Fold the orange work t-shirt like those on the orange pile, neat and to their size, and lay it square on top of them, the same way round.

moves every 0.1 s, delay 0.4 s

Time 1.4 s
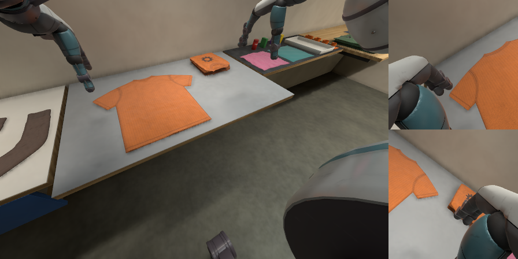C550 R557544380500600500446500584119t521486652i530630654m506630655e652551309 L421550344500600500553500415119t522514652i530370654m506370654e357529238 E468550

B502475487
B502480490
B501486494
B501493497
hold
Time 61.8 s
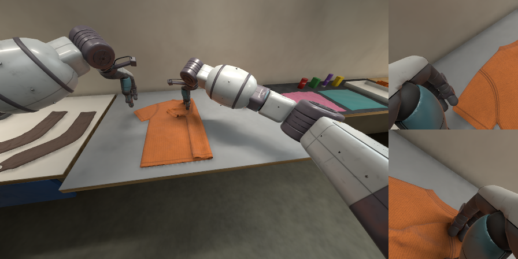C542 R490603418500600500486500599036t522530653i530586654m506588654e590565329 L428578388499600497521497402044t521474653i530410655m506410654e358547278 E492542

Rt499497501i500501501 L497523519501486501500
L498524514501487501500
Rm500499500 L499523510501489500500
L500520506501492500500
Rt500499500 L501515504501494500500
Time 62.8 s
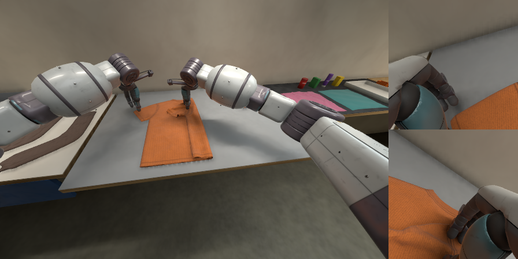C542 R490603418500600500486500599028t522534653i530582654m506584654e590565329 L422597406501600500564499423044t521474653i530410655m506410654e371555291 E492542

hold
L501502501
Rt500499500i500502500m500501500 L501503501
Rt500497500i500504500m500503500 L502505501
Rt500496501i500505500m500504500 L502507501
Rt500496501 L503508501
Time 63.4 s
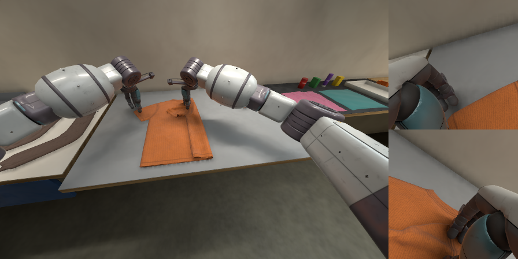C542 R490603418500600500486500599030t521533652i530582654m506584654e590564329 L422599406500600500565500424044t521474653i530410655m506410654e372555291 E492542

Rt500497501i500504501 L503507502
Rt500498500i500503500 L502505501
Rt500498500m500501501 L501504501
L501503500
hold
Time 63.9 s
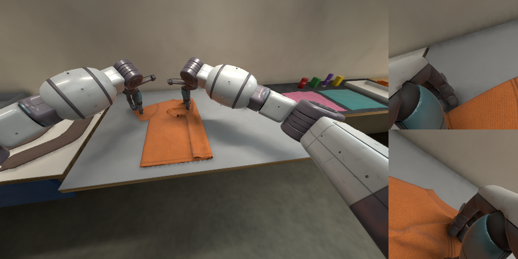C542 R490603418500600500486500599037t521529653i530587654m506587654e590565329 L423602407500600500565500424044t521474653i530410655m506410654e372557292 E492542

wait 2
R501501501499501500500
R502501501499502500500i500500501 Lt501501500
R504501502500503500500
R507501502500503500500m500500499
R508501502500504500500 Lt501502501
R508501503500504500500
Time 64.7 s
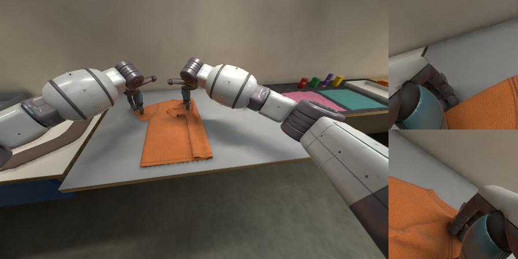C542 R490603418500600500486500599040t521528653i530589654m506588655e590564329 L423603407501600500565499424044t521474653i530410655m506410654e373558292 E492542

R507501503500504500500i500500499e502496500 Lt502502501
R508500503500504500500
R508500503500505500500t500500501m500500501 L500503500
R508501502500504500500t500501500 Lt501501500
R506501502500503499500t500503499i500499500
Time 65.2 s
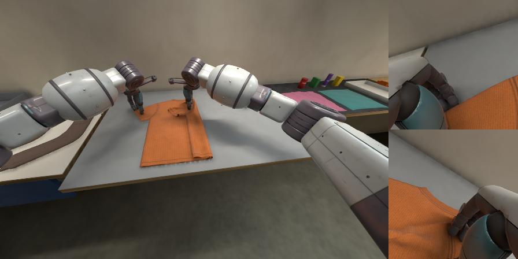C542 R493603419500600500492500600040t521527653i530588655m506588654e591565329 L423603407501600500565500424044t521474653i530410655m506410654e373558292 E492542

R504501501500502499500t500508499i500496500m500498500
Rt500506499
Rt500503500i500498500 Lt501501500
Ri500499500
hold
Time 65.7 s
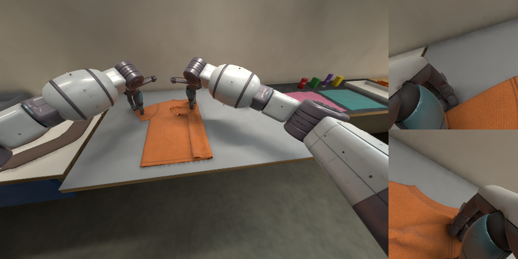C542 R497603420500600500499500600039t522528653i530588654m506588655e592564329 L423603407501600500565499424044t522474653i530410655m506410654e373558292 E492542

hold
Rm500499500 Lt501501500
Rt500499500
Rt500498500i500501500m500501500
Rt500495500i500504500m500503500
Rt500493500i500506500m500505500
Rt500494500i500506500m500505500
Rm500504500
Rm500502500
R500500501t500497500i500503500m500504500
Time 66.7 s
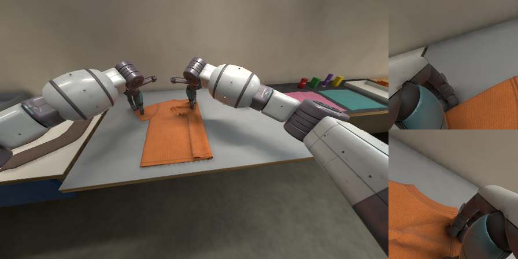C542 R497603420500600500500500600036t521530653i530586654m506587654e592564329 L423603407501600500565499424045t522475653i530410655m506410654e373558292 E492542

R500499501i500503501
R500498501i500503501
R500497500i500501500m500500501
R500493499m500499500
R499489497500498500500i500499500 Lt501500500
R498486494500496500500
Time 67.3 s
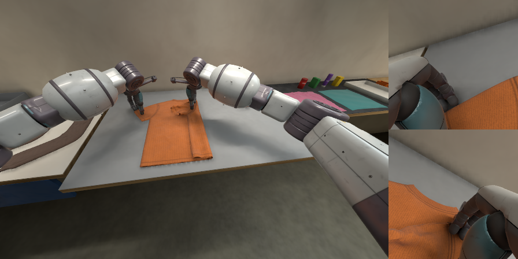C542 R497603420500600500500500600048t521524653i530592654m506593654e592564329 L423603407501600500565499424045t522475653i530410655m506410654e373558292 E492542

R497484491500495500500
R496481486500493500500 Lt500500501
R494480480499491500500e510491498
R492480475499489500500e511491498
R490481470499488500500m500499500e513492497
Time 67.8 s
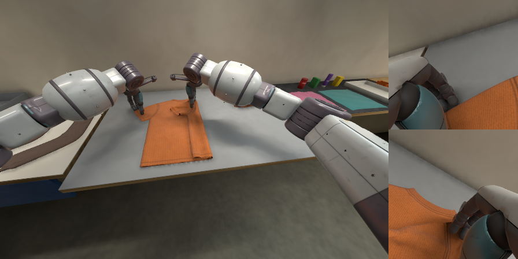C542 R497599419500600500497500600049t521523653i530593655m506593654e593562329 L423603407501600500565499424045t522475653i530410655m506410654e373558292 E492542

R489483466500486500500
R488484464500484500500i500498499 Lt501501500
R487486463499482500500t500501500
R487488463498482500500t501505500i500496500m500499500 Lt501501499
R486489462499482500500t500501500i500499500m500498500e508496497
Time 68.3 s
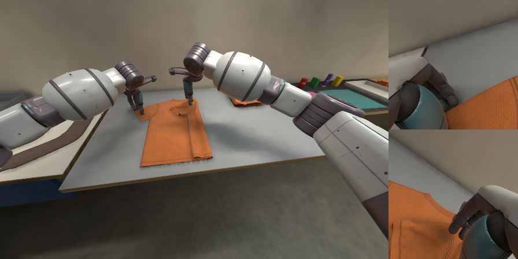C542 R493588408500600500481500598049t521523653i530593655m506593654e598558328 L423603407501600500565499424044t521474654i530410655m506410654e373558292 E492542

R485491462499482500500t500501500m500499500e508496497
R485493462499483501500t500508499i500495499m500496499e505498498
R484495461499483501500t500501500i500498500m500498500 Li500499500
R484496461499482500500t500499500i500501500m500500501
R483497461499482500500t500504500i500498500m500498500
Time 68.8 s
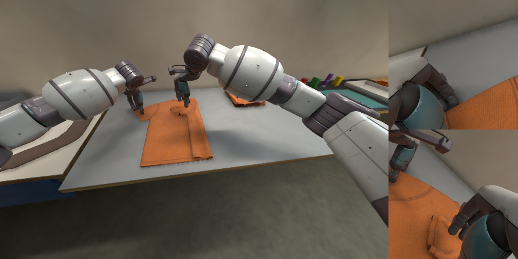C542 R486580387501600501450499586044t522526653i530589654m506591654e604556325 L423603407501600500565499424045t521475653i530410655m506410654e373558292 E492542

R482499462498482500500t500498500i500501500m500500501 Lt500500501
R482501462498482500500t500502501i500497501m500496500
R482502462499482500500t500501500i500500501m500499500e495502502
R482504462499483500500t501510498i500495499m500497498e494502502
R482506462499483500500t500501500i500498500m500498500e490503503
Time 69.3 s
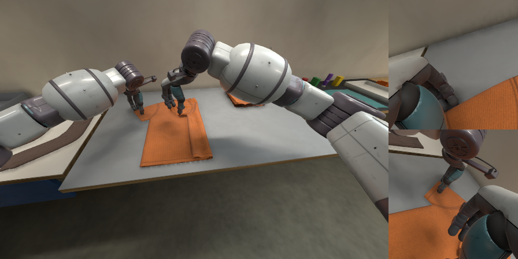C542 R479578368500600501428499569040t521528653i530588654m506589655e605557325 L423603407501600500565500424045t521475653i530410655m506410654e373558292 E492542

R481508463499482500500t500502500i500497500m500499500
R481510464499482500500t500507499i500493499m500497500
R481512465499482500500t500498500i500501500m500501500
R481516467499483500500t499497501m500500501 Lt501500500
R481519470499483500500
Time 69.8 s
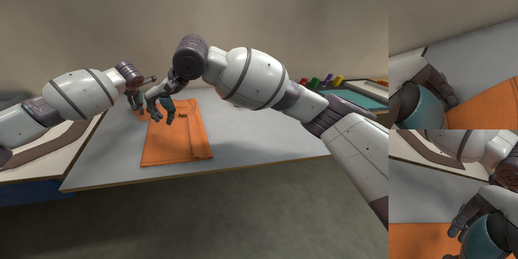C542 R470579349500600501410500543029t522534652i530584654m506586654e602559326 L423603407501600500565499424045t521474653i530410655m506410654e373558292 E492542

R484521475499484500500
R486523479499485500500
R490523485500488500500m500500499
R492520490500490501500e495510499
R495518494499491500500
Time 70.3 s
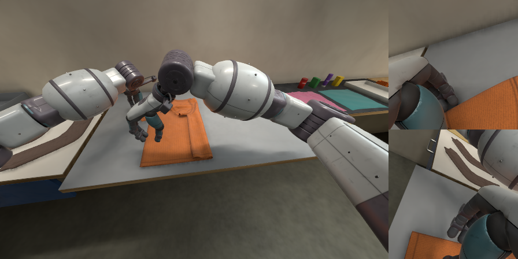C542 R460586331500600500401500513032t521532653i530584654m506585655e594565328 L423603407501600500565499424044t521474653i530410655m506410654e373558292 E492542

R498515497499493500500
R499511499500495500500
R500507500
R500503500500499500500
R500501501
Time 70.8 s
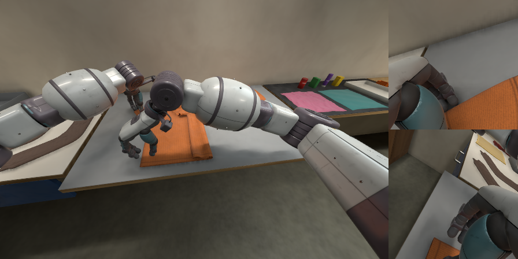C542 R455596323500600500400500491033t521531653i530585654m506585654e590571328 L423603407501600500565499424044t521474653i530410655m506410654e373558292 E492542

hold
hold
R499502500 Lt500501500
R497503500
R496505501
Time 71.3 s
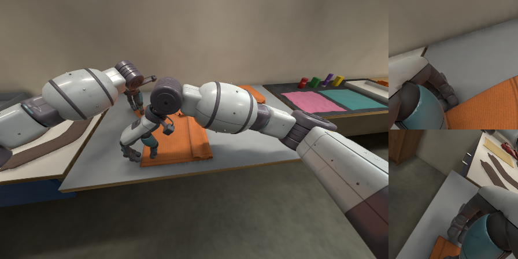C542 R455599323500600500401500487033t521531653i530585654m506585654e589573327 L423603407501600500565499424045t521474653i530410655m506410654e373558292 E492542

R496506501
R498508501
R498508501 Lt501500500
R499506501
R499504500
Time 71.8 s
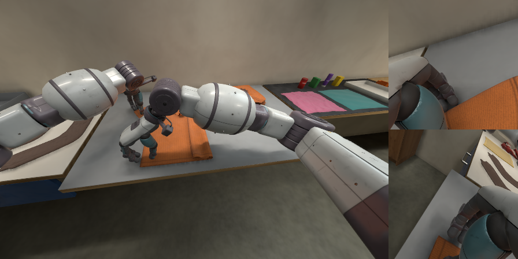C542 R454601323500600500401500487033t521531653i530585654m506585654e589573327 L423603407501600500565499424045t521474653i530410655m506410654e373558292 E492542

R500502500
R500502500
Rt501500500
hold
hold
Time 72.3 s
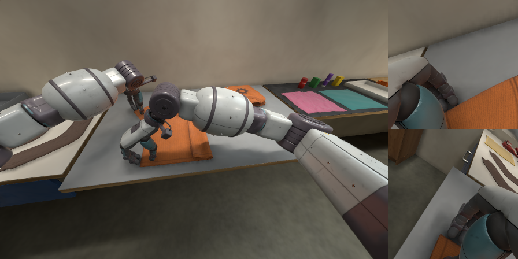C542 R453603323500600500401500487033t521531653i530585654m506585654e588575327 L423603407501600500565499424045t521474653i530410655m506410654e373558292 E492542

R500503501
hold
Rt501500500
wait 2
Li500501500
L501502499t500495499i500504499m500502499
Lt500499500i500501500m500501500
Rt501500500 L501502499t500496500i500504500m500505500
L501502499
Rt501502500i500499500m500499500 L501502499i500504500m500505500
R501504500m499500500 L501502499t500497500i500504500m500503500
Rt501508499i500495499m500498500 L501502499t500497500i500504500m500504500
R502504501t501516497i500490498m500496499 L501502499t500497500
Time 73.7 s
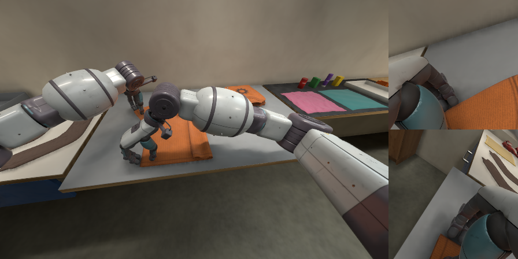C542 R453603323500600500401500487033t521531653i530585654m506585654e588575327 L424603407501600500565500424040t521472653i530412654m506411654e373558292 E492542

R503503501t502517496i500489498m501495499 L500502499t500497500i500504500m500504500
R502503501t502520494i500488497m500493498 L500502499t500497500
R502502501t502517494i500489497m500493498 L501502499t500496500i500504500m500504500
R502501501t501512496i500491497m500493498 L501502499
R503501501t501509497m500495499 L501502499t500496500i500503500m500504500
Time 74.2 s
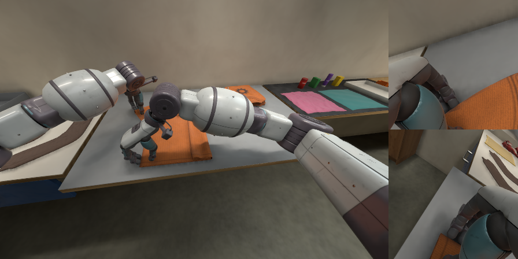C542 R453603323500600500401500487024t521537652i530580654m506583654e588575327 L424603406500600500565500424030t521468653i529418654m506418654e373558292 E492542

Rt501509497i499491497 L500502499t500496500
R503501500t501510497i499490497m500497500 L501502498t500496500i500504500m500503500
R503501501m500497500 L501503498t500496500i500505500m500505500
R504501501t502511496i500488496m500496499 L502502497t500496500
R505502501t502512496m500496499 L502502497t500496500i500505500m500505500
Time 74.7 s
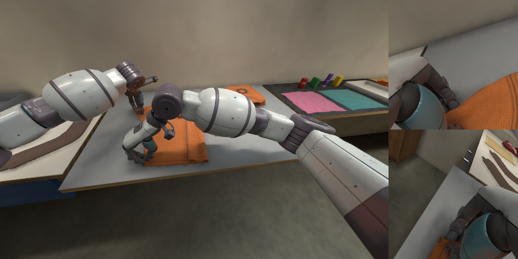C542 R455604323500600500401500487000t523553648i530571652m506573651e590576326 L425603405500600500565500424021t521464653i529423654m506423654e373558292 E492542

R505502501i500487496 L502503497t500496500i500505500m500505500
R505502501i499487496 L502502497t500497500i500505500m500505500
R505502500t501513495i499486496m500496499 L502502497t500497501i500506500m500505500
Ri499486495 Lt500497501i500506500m500505500
R502502500m501496499 Lt500496500i500507499m500505500
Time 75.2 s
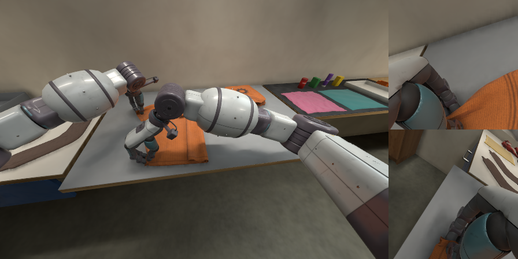C542 R456604323500600500401500487000t523554649i530572653m506571652e592576325 L426603404500600500565500424008t521457653i529429655m506429654e372558292 E492542

Rt502515495i499486495m501496499 Lt500494499i500507498m500505499
Li500508497m500503498
Rt502515494i499485495m500495498 Lt501483495i499514495m500505497
Rt502516493i500484494 Lt502474490i499521492m501508495
Rm500494498 Lt503471488i499523490m501509495
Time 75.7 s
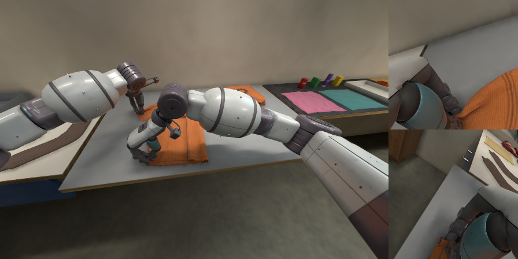C542 R458604324500600500401500487000t522553650i530571654m506570652e593576325 L427603403500600500565500424000t521454654i530433656m506436656e372558292 E492542

hold
Li497522491
Ri499484494
Lt505472489
L500502500
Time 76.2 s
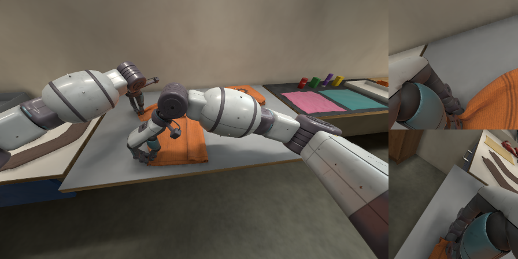C542 R458603324500600500401500487000t523554650i530571654m506569653e593576325 L427603403500600500565500424000t521453654i532435656m506438654e372558292 E492542

Rt501517493 L500501501
R500502500 L500499502
R500501500500499501500 L500496503e501494502
L500492503
R501500500499500502500m500495498 L501489504
R500499499i498484494 L502487505
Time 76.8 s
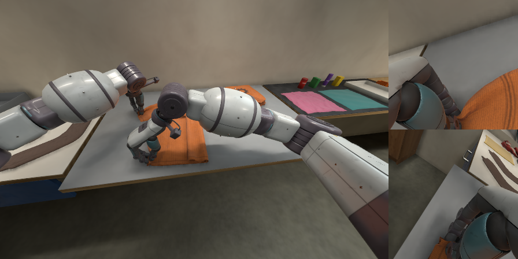C542 R458603324500600500401500487000t523553650i531570654m506568653e593576325 L427603403500600500565500424000t519454654i525435655m506438654e372558292 E492542

R500498500500500502500 L504485507
R500496500500500503500 L506483508500503502500
R501496500500500504500t502518493 L509482508500506505500
R501496500500500504500i500483494 L512480509499509506500
R501497500499500503500 L514480510498510507500
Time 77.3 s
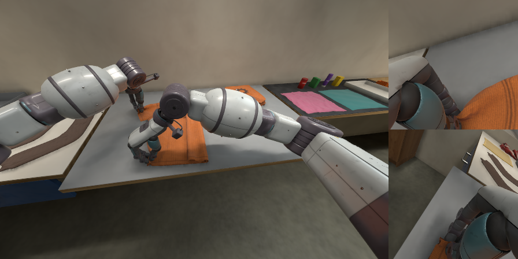C542 R458603323498600499401497486000t522553651i530570654m506568653e594577324 L427599405500600500565500424000t519454654i525435655m506438654e373556293 E492542

R501497500499500503500i500483493 L516482511498511507500e514482513
R501496500499500504500t502519492m501494498 L518483511498511507500
R501496500500500504500 L521483510498511507500
R501496500500500504500 L523485508498511507500
R502496499499500503500 L524488506498511507500
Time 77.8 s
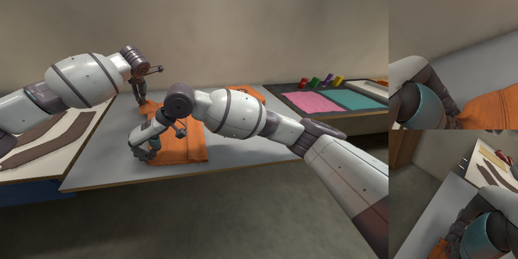C542 R458601323492600499401492486000t522553651i529570655m506567653e597578323 L432589409493600499556503417000t519454654i525435655m506438654e378551298 E492542

R502496499499500503500 L524490504497511507500
R502497500500500504500 L526492504496511507500
R502497500500500504500 L526493504496511507500e518488511
R503497500499500503500e508500496 L527496504496511506500e519489511
R503497500499500503500 L526498504496511506500e519491510
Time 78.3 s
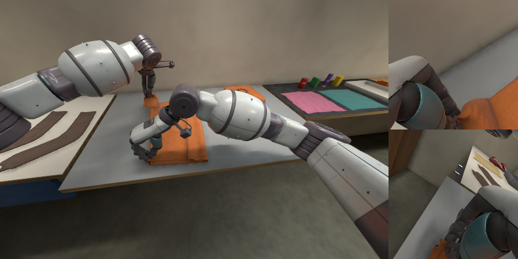C542 R458599323486599498402485487000t522553651i530570655m506567653e600580321 L442581414479598497538506408000t519454654i525435655m506438654e387543304 E492542

R503497500499500504500 L525500504495511506500
R504499500499500504500 L525503504495511507500
R505499501500500504500 L525505504495510507500
R505499501500500503500 L523508503495510506500
R505500500499500503500 L522510503494510506500
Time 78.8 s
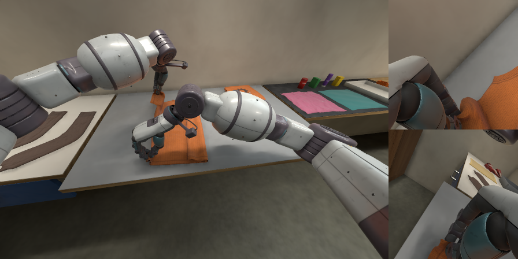C542 R459598324480598497403479487000t522553651i530570655m506567653e603581319 L455579416467594496519502402000t519454654i525435655m506438654e397539310 E492542

R504500500499500504500 L520511503494510506500
R504502500499500504500 L519513503494510506500
R505503500500500504500 L516515503494510506500e517499506
R504503500500500503500 L514517502494509506500
R503503500499500503500 L512516502494508506500
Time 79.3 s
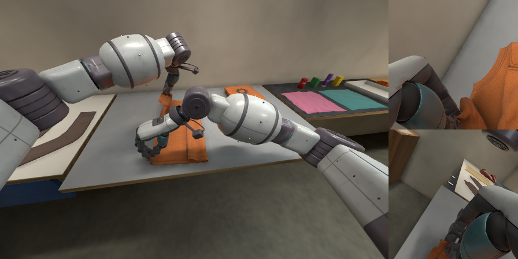C542 R461597324473596496405473487000t522553651i530570654m506567653e607583316 L466581417455589494501493400000t519454654i525435655m506438654e407538315 E492542

R502503500499500503500 L508516501494508505500
R502503500499500503500 L506515501495507504500
R502502500500500502500 L504513501495506504500
R501502500500500502500 L503511501496505503500
R501502500 L502508501497504502500
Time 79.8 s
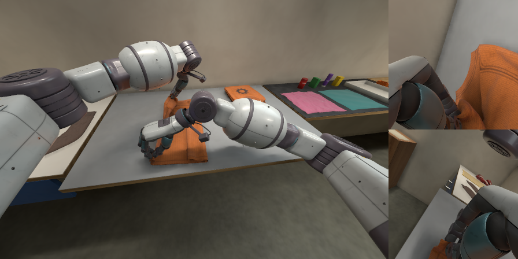C542 R463598324467594496406467487000t522553651i530570654m506567653e611586312 L474589418444582492486481403000t520454654i525435655m506438654e417538318 E492542

L501507500498503502500
R500501500500500501500 L500505500498502502500
L500503500
hold
L500500500
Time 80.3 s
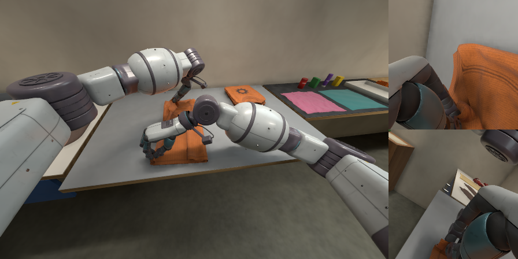C542 R464599324464593495408463487000t522553651i530570654m506567653e613588310 L476595418438578492478472407000t520454654i525435655m506438654e421541319 E492542

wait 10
R502500500
R504500500500500501500
R507500500
R509501500499500501500
R509501501499500502500
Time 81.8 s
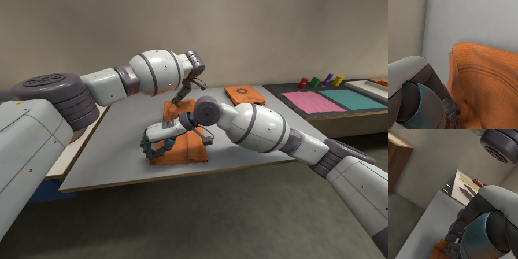C542 R464599324463593495408463487000t522553651i530570654m506567653e613589309 L476596418436577491477470407000t520454654i525435655m506438654e422541319 E492542

R509501501
R507501500500500501500
R505500500m500495497
R503500501t501510496i500490496m500500499
R502500501500500498500t500494500i500503499m500509500
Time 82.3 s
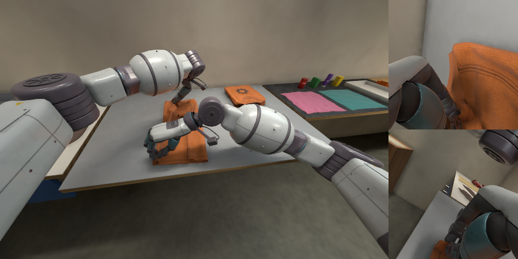C542 R467599324461592494409461488000t522553651i530570654m506567653e617589307 L476596418436577491477470407000t520454654i525435655m506438654e422541319 E492542

R502500500500500496500t499482502i500511500m500514501
R503499500501500494500t499480502i500513500m500514501
R504498501501500493500t500485502m500508501
R503499501501500492500t500494501i500504501e497485510
R503499501501500492500t500499500
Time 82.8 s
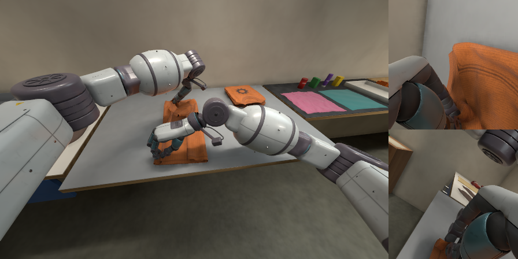C542 R470599324461592494409460488000t522552651i530570654m506570653e619589305 L476596418436577491477470407000t520454654i525435655m506438654e422541319 E492542

R503499501501500492500i500499500
R503499500501500493500t500501500
R503498500501500493500
R503499500501500495500
R502499500501500497500
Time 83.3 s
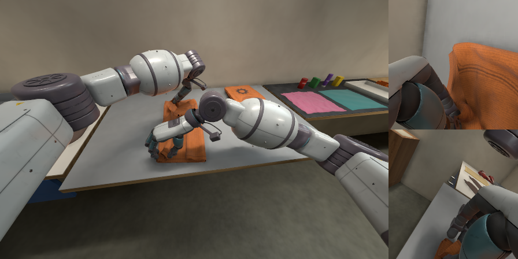C542 R472599325472596496405472487029t521533653i530583655m506583654e617583310 L476596418436577492477470407000t520454654i525435655m506438654e423541319 E492542

R502500500500500498500
R503500500
R506501501500500499500
R510502502501500498500
R512501502501500497500
